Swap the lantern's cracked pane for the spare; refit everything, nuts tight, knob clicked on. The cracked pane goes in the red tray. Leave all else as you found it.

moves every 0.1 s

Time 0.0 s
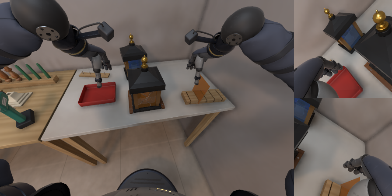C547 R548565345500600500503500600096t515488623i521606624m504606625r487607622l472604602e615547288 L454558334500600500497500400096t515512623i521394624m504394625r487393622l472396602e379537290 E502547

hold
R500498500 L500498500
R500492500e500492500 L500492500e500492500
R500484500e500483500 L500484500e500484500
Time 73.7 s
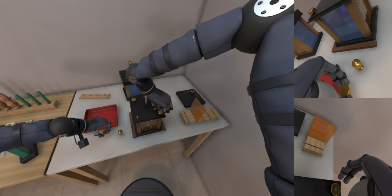C545 R513598329500600500598500481034t515522624i523571625m506571626r490540566l479539560e548508303 L438633313501600500437501422019t516470625i523437625m506436624r489457556l478458551e360555254 E500545

L492525493t500495498r500501501l500500501
Lt500496499i500501500m500501500r500501502l501501502
L499502499r500501503l501501503
Lt500493498i499503499m500503499
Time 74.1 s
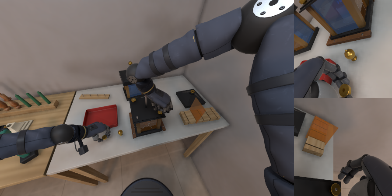C545 R513598329500600500598500481034t515522624i523571625m506571626r490540566l479539560e547509303 L436640311501600500437501422020t516471624i524437626m506435625r490458557l478459552e360557252 E500545

Lt500491498i499504498m500505498r501500500l501500500
R501503500t500504499i500499500m500498499 L500501500501500500500t500493498i499503499r500500498l500499499
R502509499t501512498i500495499m500494498r500500498l500500498e496500500 L500506500502500500500t500491498i499504499l500499498
R502513499t500505499i500498500m500497499r500500499l501500500e494500500 L500510500503500499500t501488497i499505499m500506498r500499498
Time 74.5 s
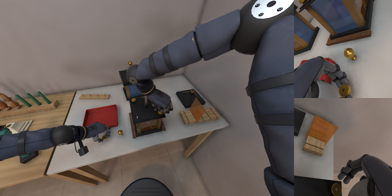C545 R514600328500600500598500481028t516526624i523570625m506569625r490540566l479539559e547509303 L436642311501600502437502422019t516470624i523437625m506435625r490458557l478458552e360558252 E500545

R501512499t501513497i500494499m500494498r500500498l500500498e493501501 L500511500503500499500i499506498m500507497
R500510499t499494501i500502501m500503501r500500501l500500501e495502501 L500508499502500499500l500500499
Rt499493502l500500501 Lt500490497i500505498
Rt499491502
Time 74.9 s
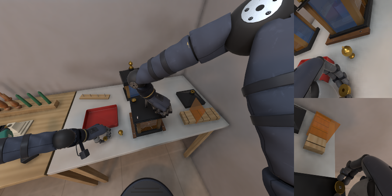C545 R514604328500600500598500481027t515526624i523569625m506569625r490540566l478539559e545510304 L436645311502600505437505422018t516470624i523438625m506436624r490457556l478458551e360559253 E500545

Rt500496501 Lt501487497i499505499
Rt500506500i500495500m500496500 Lt501493499i499502500m500503499
Lt501499500i500499500m500500501
Ri500494500m500496500 Lt501501500i500498500m500498500
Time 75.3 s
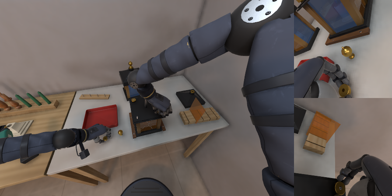C545 R514604328500600500598500481024t515527625i523566626m506567625r490540566l479539560e545510304 L436645311502600505437505422019t515470624i523437625m506435625r490457556l478458551e360559253 E500545

R500500501t500501500i500496500m500496500 Lt500503500i500497500m500498500
Rt502514496i499493498m500495498r500500499l500500499 Lt500504500i500497500m500497499
Rt504534486i498484494m499486494r500500497l500500498 Lt500507500i500494500m500495500r500501502l500501501
Rt507546475i497478490m499481490l501500497 Lt500509500m500495500r500500504l501503503
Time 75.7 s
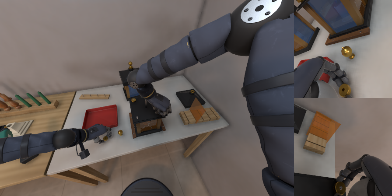C545 R514604328500600500598500481019t514529624i523563625m506563624r490540565l478539559e545510304 L436645311502600505437505422023t515471624i524434625m506432625r490457556l478458551e360559253 E500545

Rt506541479i497479491m499484492r500500497 Lt500510500m500498500r500501504l501502505
Rt506539481m500485493r500500497l501501497 Lt500509501
Rt506535484i497480492m501487494 Lt500508501m500501500r500503504l500500502
Rt505529488i498484495m501490496r500500497l500501498 Lr500502504l500500502
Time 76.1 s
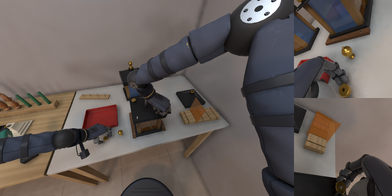C545 R514604328500600500598500481016t514531624i524563625m505561623r490540561l479540555e545510304 L436645311502600505437505422033t515477623i524429625m506429625r490458561l479461556e360559253 E500545

Rt504524492i498488496m501493498r500501497l500500498 Lt500506501r500501505
Rt503517495i497491498m500496499l500500498 Lr500500502
Rt503513497i497493498m500498499r500501497l500501498 Lt500505501r500500502l500500502
Rt503510497i498494498m500499499l500501498
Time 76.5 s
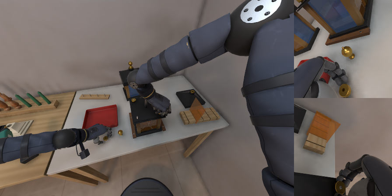C545 R514604328500600500598500481018t514530624i524564626m506562624r490541558l479540553e545510304 L436645311502600505437505422034t515479624i524429625m506429625r490460566l478461558e360559253 E500545

Rt503508498i499495498m501500500r500501498 L499503499t500504501
Rr500502499l500501499 Ll501500501
Rt503514496i499492498m500497499
Rt503522493i498488497m499493497r500501501l500500501 Lt500504501
Rt504526490i498486495m499491496r499500500
Rt504526490i498486495l501500500
R501500500500489500500t504524491m500493497e509503503 L499503499t500503501
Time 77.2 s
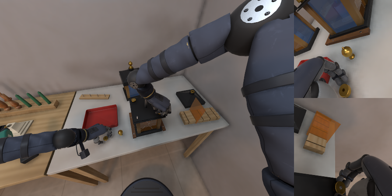C545 R514604328500600500598500481017t514530624i524563625m505561624r490543557l478541552e545510304 L436644311502600505437505422034t515478624i524429625m506429625r490460566l479461559e360559253 E500545

R501500500500468500500t504524492i498487496l500500499e523509507
R501500501500453500500t504523492m500494498e533511508
R501500501500448500500t503522493i498487496e537512507
R501500501500447500500t503520494i498489497m501495499e542516506
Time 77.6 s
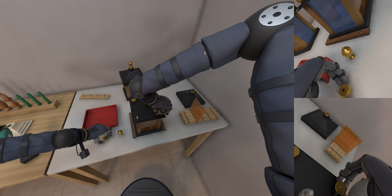C545 R514604328500600500592500539017t515530624i524564625m505561624r489543556l478541551e556514307 L436644311502600505437505422034t515478625i524429625m506429625r490460566l479461559e360559253 E500545

R500500501500447500500t503518495i498490497m501496499
R500500501500447501500t502515496i498491497m501497499
R499500501500447501500t502512497i499492498m500498499r500501499
R499500501500447500500t502509497i499494498m500499499 L498503499500500500500
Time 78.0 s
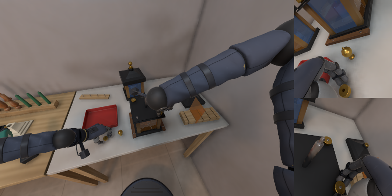C545 R514604329500600499538501592018t515530625i524564626m506562625r489543556l478541551e575516305 L436644311502600505437505422034t515479625i524429625m506429625r490460566l479461559e360559253 E500545

R499501500501447500500t501508498m500499500e550505482 Lt501502500
R499501500500447501500r500500501l501500501
R499500499500448500500t501512497i499492498m500497499r500499501e545506477
R499500499500452500500t502519494i498488497m500492497
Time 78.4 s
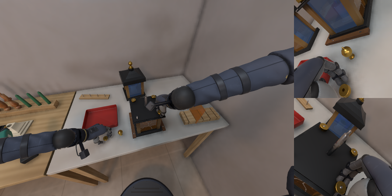C545 R514604328501600500462500593019t515530624i524564625m506564625r490543557l478541551e595519296 L436644311502600505437505422034t515478624i524429625m506429625r490460566l479461559e360559253 E500545

R499500499500461500500t502520493i498487496m500491496e519497485 L499503499
R499500499500467501500t502519494r500501499
R499500499499470501500t502516495i498489496m500493497l500500499
R499500500500472500500e504501498 Lt501501500
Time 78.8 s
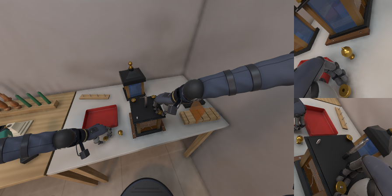C545 R514604328500600500421500561018t515531624i524564626m506563625r490543556l478541551e600517291 L436644311502600505437505422034t515479624i524429625m506429625r490460566l479461559e360559253 E500545

R499500500500474500500t502515496i498490497e514522502
R499500500500475500500t502516495e519539505
R499500499500474500500t502518494i499490497e516545507 Lt501501501
R499500499500469500500e511546509
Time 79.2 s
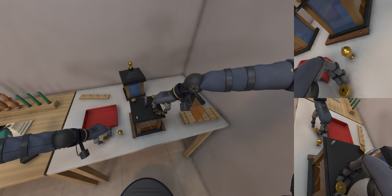C545 R514604328501600500404500528018t515530624i523563625m506563625r490543556l478541551e606530293 L436644311502600505437505422034t515479624i524429625m506429625r490460566l479461559e359559253 E500545

R499500499500462500500t502517495
R499500499500456500500
R499500499500451500500e478522522
R499500499499448500500 Lt501500500
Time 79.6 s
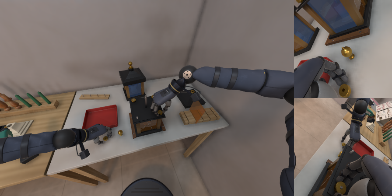C545 R514604329500600501403501477018t515530624i524563625m506563625r490543556l478541551e602544300 L436645311502600505437505422034t515478625i524429625m506429625r490460566l479461559e360559253 E500545

R499500499499447500500t502516495e463512526
R500500499500447500500i499491498m500494498
R500500499501447499500t503515496m500495498e457503522
R500500499501447499500i498492498e456499519 Lt501500500
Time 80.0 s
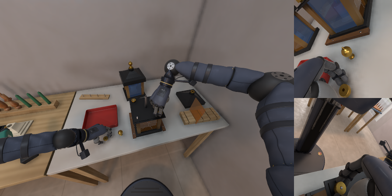C545 R514604328499600500455500411018t515530624i524562626m507563625r490543556l478541551e587548310 L436645311502600505437505422034t515478625i524429625m506429625r490460566l479461559e360559253 E500545

R500500499500446499500t502514496i498493497m500496498
R500501499500446499500t501512497i499495498m500498499e459493512
R500501499501447499500t501511497e462476507
R500500500501455498500t500507498i500497499m500499500e467471503
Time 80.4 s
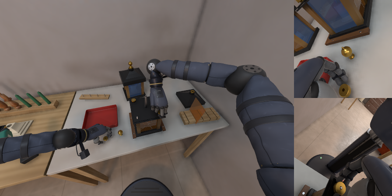C545 R513604328498600499531500405019t516529625i524563625m507562624r490543556l478541551e570544315 L436645311502600504437505422034t515478624i524429625m506429625r490460566l479461559e360559253 E500545

R501500500501475498500t500501500i499499500m500499500
R501500500501492499500t499499500i499501500m500501500
Rt499498500i499502500m500503500
R501500501t499497500i500504500m500505500
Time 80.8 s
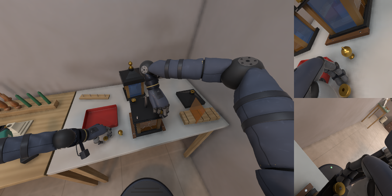C545 R514604328499600499551500414023t516526625i523564625m507563624r490543556l478541551e566540315 L436644311502600505437505422034t515478624i524429625m506429625r490460566l479461559e360559253 E500545

Rt499496499i500506500m500506500r500499501l500499501 Lt502499500
Rr500500503
Rt499499500m500503501r500499505l501498505 L499503500
R500500501500508500500i501501500r500497505l501499504
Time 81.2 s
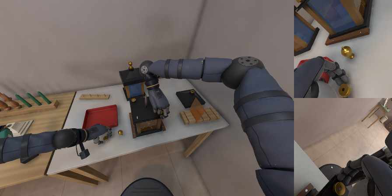C545 R514604328500600500551500414032t516523624i523570625m507569625r490543558l478540552e566540315 L436645311502600505437505422033t515478624i524429625m506429625r490460566l479461559e360559253 E500545

R500500501500528500500r500498505e513501498
R501501501500545500500t500501500r500499504l500500502 Lt501500501
R501500501500552500500e534502492
R501500500500553500500r500500502l500500502
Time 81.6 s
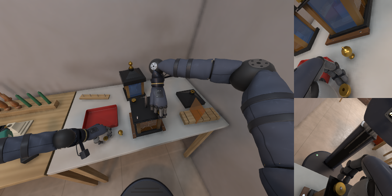C545 R514604328500600500499500400032t515523625i524570625m507570625r490540564l478539557e575541314 L436645311502600505437505422034t515478625i524429625m506429625r490460566l479461559e360559253 E500545

R500499501500554500500r500500502l501500502e542495484
R500500500500554501500
R500500500500553501500l501500502e544493477
R501500500500553501500
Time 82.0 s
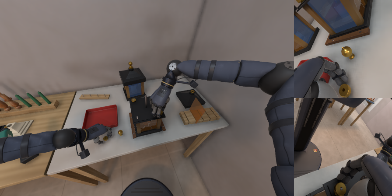C545 R514604328501600500429501430032t515523625i524570625m507570625r490540566l479539559e592539306 L436644311502600505437505422034t515478625i524429625m506429625r490460566l479461559e360559253 E500545

R500500501500554501500e535482473
R500500501500552501500
R500499500500548501500e514467477 Lt501499499
R499499500500544501500
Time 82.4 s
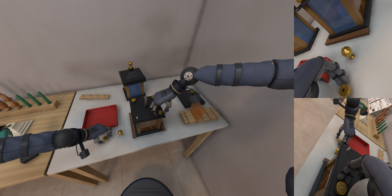C545 R514604329501600500400501497032t515523625i524570625m507570625r490540566l479539560e602529296 L436644311502600505437505422034t515478625i524429625m506429625r490460566l479461559e360559253 E500545

R499499500501533500500
R499499500500521500500
R500500500500514500500
R500501501500513500500
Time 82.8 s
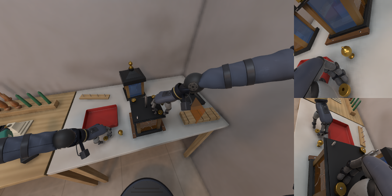C545 R514604328500600500406500534032t515523625i524570625m507570625r490540566l479539560e598515292 L436645311502600505437505422033t515478624i524429625m506429625r490460566l479461559e360559253 E500545

R500500501500513500500
R500500500500513500500e475472494 Lt501499501
R500500499500512500500e485483496
R500500500500513500500e493492498
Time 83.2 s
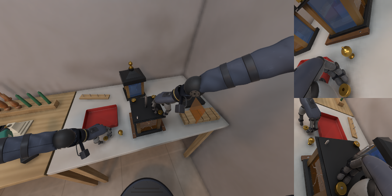C545 R514604328500600500414500550032t515523625i524570625m507570625r490540566l479539560e589504290 L436645311502600505437505422033t515477624i524429625m506429625r490460566l479461559e360559253 E500545

R501501500499517500500e509510502
R500501500500523500500e525530507
R500500502500527500500e525536510
R500499503500530500500
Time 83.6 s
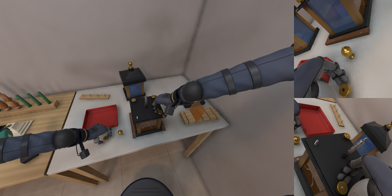C545 R514604328500600500433500574032t515523625i524570625m507570625r490540566l479539560e596513292 L436644311502600505437505422034t515478625i524429625m506429625r490460566l479461559e360559253 E500545

R499500502500538500500
R498500501500547499500e470500520
R499500500500552499500 Lt502499500
R499500500500553499500e449492520
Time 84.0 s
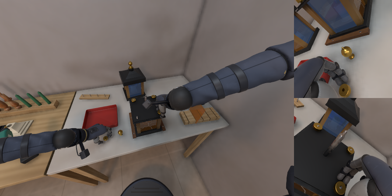C545 R514603329500600500491500600032t515523625i524570625m507570625r490540566l479539560e586515299 L436644311502600505437505422033t515478625i524429625m506429625r490460566l479461559e360559253 E500545

R500501500500553500500
R500501500500553499500e450498515
R500501500500553499500e460512518
R499501500499553499500
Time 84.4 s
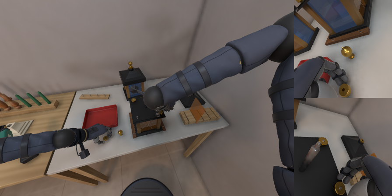C545 R514603329499600501563499577032t515523625i524570625m507570625r490540566l479539560e568516306 L436644311502600505437505422033t515477625i524429625m506429625r490460566l479461559e360559253 E500545

R500502500499553500500
R500501500499552500500t500504500i500496500m500496500e473509507 Lt501500500
R499501500499546500500t500506500i500495500m500495500
R499500500499538499500t500506500i500495500m500494500e474486494
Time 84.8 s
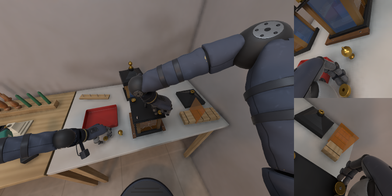C545 R514604328500600501599500514025t515527625i524567625m507567626r490540566l479539560e558521310 L436645311502600505437505422033t515478624i524429625m506429625r490460566l479461559e360559253 E500545

R500501500499533499500t500506499m500497499e458463480
R500499501501523500500t502521493i498491497m499491496r500500497l500500498e463466479
R500499502501510501500t504528489i498487495m499488494 Lt501499500
Rt504523491i498488496m499490496r500500497l501500497
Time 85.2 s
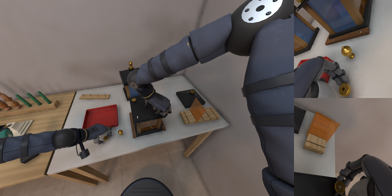C545 R514604328500600501598500480017t514532624i524565625m506562624r490540564l479539558e546510304 L436644311502600505437505422032t516477624i524429625m506429625r490460566l479461559e360559254 E500545

Rt503518495m500493498r500500497
R502499502500499500500i498489497m500494498r500500497l501501498
R501500501500484499500t504520493r500500497l500500498e510504504
R501500501500463499500t504518494i499492498m500495498r500500497l500500498e522507506
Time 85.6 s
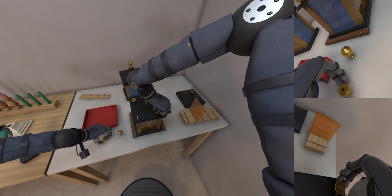C545 R514604328500600500599500489017t513531624i523564625m506561624r490540561l479540555e547511305 L436645311502600505437505422033t515477624i524429625m506429625r490460566l479461559e360559253 E500545

R502500501500450500500t503513496i499494498m500498499l500500498e532509507
R501500502500447501500t502508498i500495499m500499500r500501497l500501498e538513507
R500500502500447500500t501507498i500496499m501500500l500501498e544519507
R500500502500447500500
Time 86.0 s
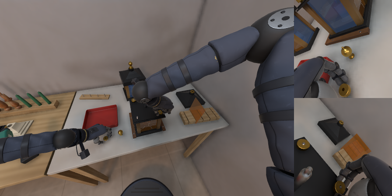C545 R514604328500600500580500560018t514530624i524565625m506562625r490541558l479541553e562517308 L436645311502600505437505422033t515477624i524429625m506429625r490460566l479461559e360559254 E500545

R500500502500448500500t501506499i499495499r500501499l500501499
R499500501501448501500t502508498 Lt501500500
R499500501500447501500t502511497i499494498m500497499r500501499e548501483
R499500500500447500500r499501499
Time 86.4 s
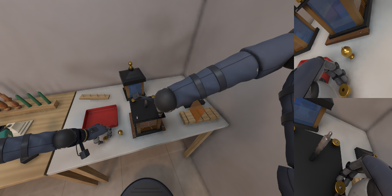C545 R514604329500600500516500599018t513530624i524565625m506563625r490542557l478541552e581517303 L436645311502600505437505422034t515478624i524429625m506429625r490460566l479461559e360559253 E500545

R498500500500447500500t502508498i499495498m500497499l500500499e548507478
R498500500500447501500t503510497i499493498m500496499e543506477 Lt501499501
R498500499500454501500t503514496i498492498m500494498
R498500499500463501500t504517494i498490497m500493497
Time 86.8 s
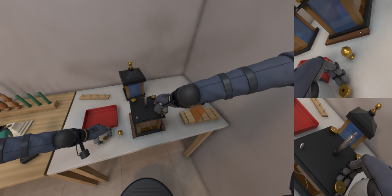C545 R514604329500600500445500584018t513531624i524565625m506562625r490542556l478541551e598519294 L436645311502600505437505422034t515478625i524429625m506429625r490460566l479461559e359559253 E500545

R498500498499468500500t504517495
R498500498499470500500t504516495
R498500499500472500500t504516495i499489497e505505498 Lt501498500
R498500499500474501500e514526503
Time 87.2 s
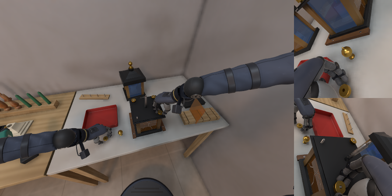C545 R514604329501600501414500552017t513531624i524565625m506562624r490542556l478541551e601518291 L436644311502600504437505422034t515478625i524429625m506429625r490460566l479461559e360559253 E500545

R498500498499475501500e518541506
R498500498499474500500e515546508
R498500498499468500500t504515495i498491497m499495498e509553511
R498500497499461499500t504514496e501552514 Lt501498499
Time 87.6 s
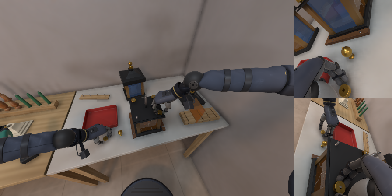C545 R514604329500600501401500514017t513531624i524564625m506562624r490542556l478541551e607537294 L436645311502600504437505422034t515478625i524429625m506429625r490460566l479461559e360559253 E500545

R499500497499455499500i498492498
R499500498498450500500t504515496i499491497
R499500498498448500500t504516495i499490497m501494498e468514525 Lt501499500
R499500497499447500500t503516495
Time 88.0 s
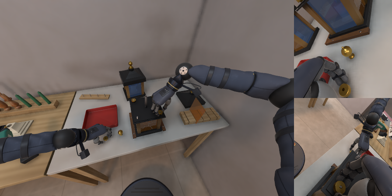C545 R514604329500600501415500447017t514531624i524565625m506562624r490542556l478541551e599549303 L436645311502600504437505422033t515478624i524429625m506429625r490460566l479461559e360559253 E500545

R500500497500446499500e457505525
R501500497499446499500t503515495m500495498e454500523
R501500498499446498500t504514496i498492498e454494519
R501500498500446498500e457494515
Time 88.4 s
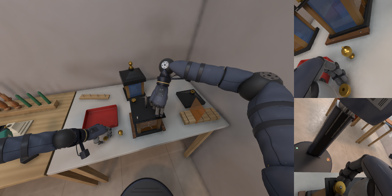C545 R514604329499600500477500403017t513530624i524564625m506562624r490542556l478541551e581550312 L436645311502600504437505422033t516478624i524429625m506429625r490460566l479461559e360559253 E500545

R501500498500447499500e461484510
R502500499500447499500e462471506
R502500500500458498500t501508498i500496499m500499499 Lt500499501
R502499500500479498500t499500500i501500500m500501500
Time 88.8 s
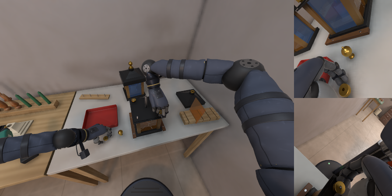C545 R514604329499600500547500412018t514530624i523564625m506561624r490542556l478541551e567542316 L436645311502600505437505422033t515477624i524429625m506429625r490460566l479461559e360559253 E500545

Rt499499500i500502500m500502500
Rt500498500i499503500m500503500
Rt500498499i499504500m500504500
Rt501498499i500503500m500504500 Lt500499500
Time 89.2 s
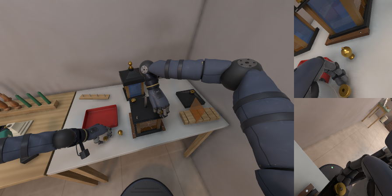C545 R514603328500600500551500414025t512526624i523567625m506565624r490542556l478541551e566542316 L436644311502600505437505422034t515478625i524429625m506429625r490460566l479461559e360559253 E500545

Rt501498500
hold
R500500501500511500500i500501500m500502501r500498503l500499501e504498499
R500500501500532500500t501500500r500498506l501498505
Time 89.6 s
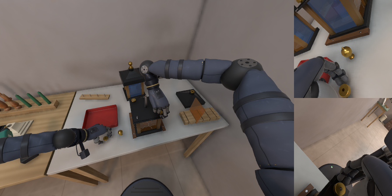C545 R514603328500600500546500411029t513524624i523569625m506568624r490542557l478541551e567542315 L436644311502600505437505422033t515477625i524429625m506429625r490460566l479461559e360559253 E500545

R500501501500547500500m500502501r501498506l501499504e528502494
R501501501500553501500t501500500r500500503l501499503 Lt500500499
R500500501500553501500r500500502l500500502e539499488
R500500500500553501500r500500502
